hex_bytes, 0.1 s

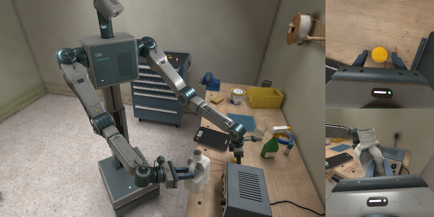R 116 688 535, 97 15 19, 21 -12 -97, 23. L 433 867 768, 21 98 -4, -17 0 -98, 71. Camera 1768, 0 55 83, 100 0 0

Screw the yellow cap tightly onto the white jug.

800800800800800800DA6800800800800800800656
